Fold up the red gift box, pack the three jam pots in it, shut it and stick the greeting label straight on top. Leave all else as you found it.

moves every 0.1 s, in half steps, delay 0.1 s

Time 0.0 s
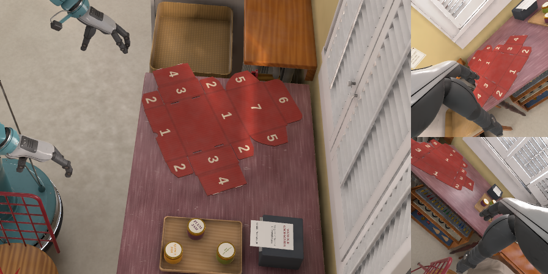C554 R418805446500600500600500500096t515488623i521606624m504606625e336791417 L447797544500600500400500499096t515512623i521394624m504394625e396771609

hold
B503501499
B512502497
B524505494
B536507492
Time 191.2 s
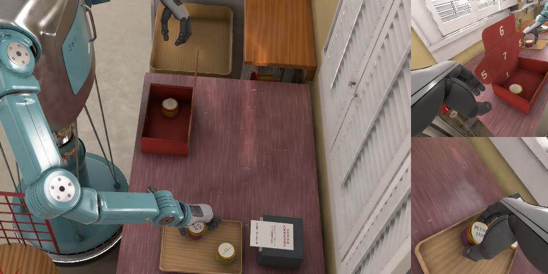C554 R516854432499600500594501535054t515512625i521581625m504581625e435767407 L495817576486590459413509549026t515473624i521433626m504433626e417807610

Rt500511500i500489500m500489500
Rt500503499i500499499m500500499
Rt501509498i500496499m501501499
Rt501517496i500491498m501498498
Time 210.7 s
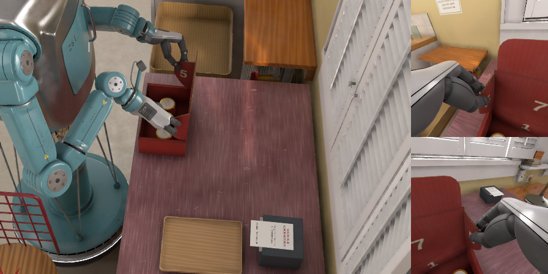C554 R497819497544582536564500423004t516537625i521559628m503554625e422803441 L501819550538582456424501436004t517463624i521442627m504448625e410809597

R495504525502480499500t497501499i500499499m500503500 L494504479501520502500t497501499i500505498m500495500e521496535
R495500504501464502500t497496499i500505498m500508501 L496502499501536502500t497507499i500495498m500490500e524488572
R495494483501448502500t496489499i501510495m501513501 L500496521499552502500t496513499i501491496m501486500
R496488466502442501500t497486498i501514494m501512500e498426382 L502488535499558502500t496515499i501488496m501487501
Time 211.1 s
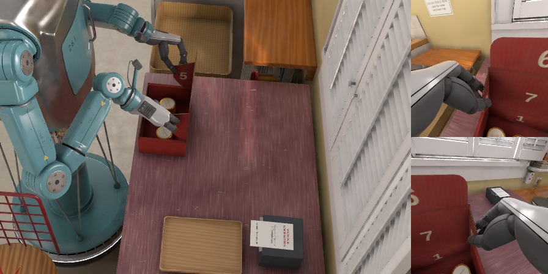C554 R496819499539582542573499432014t516533625i520564629m502558625e421801436 L500819549532582453416501446015t517469625i521435628m503442625e413808604

R497480461502444499500t499497500i501504496m501499500e499414385 L504480541500554500500t499505500i500499496m501498500
R497470461500452500500t501499500i501504498m501500500e500412404 L504468541500546500500t501502500i500498497m500497500
R499458463500460500500t502498501i500500501m501504500 L507458538498538501500i500501500m500497500
R507448469504468501500t501498500i499499502 L513448529496532501500t501499500i500499502
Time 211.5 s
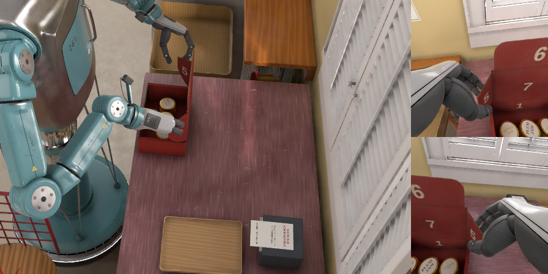C554 R494814491519582554595500468030t514525624i522573623m504565625e421781410 L500814557509582444401500484033t514479624i521429622m504432625e423794634

R518446476510476499500 L520446519490526501500
R536454487522482497500 L535454504477520501500
R551464497532484497500i500499501 L550464493467516502500i500501501
R562472504541486496500 L560472484459514504500
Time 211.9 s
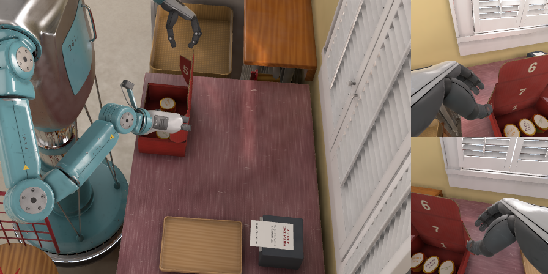C554 R499803488510575565599501484034t515523624i521572625m504571625e423770404 L505803560498575434400500502035t515478624i521428625m504429626e432785642

R564478510543488496500 L563478479457512503500
R542486508530494495500 L542488485471506500500
R517494501
L498498499
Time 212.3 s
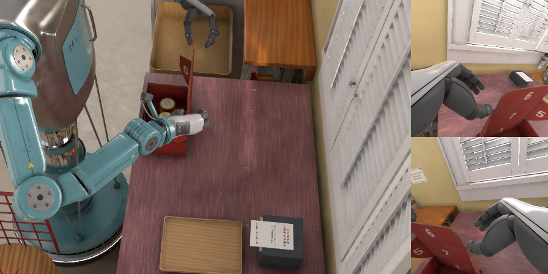C554 R510799490507557582600501492034t515523624i521572626m504571625e427770405 L515799556493558419400500509034t515478624i521429626m504429626e437786641

hold
hold
R495500525t500504501i500494500m500495500 L493502475t500496501i500506500m500506500
R490500549 L486502452498500501500
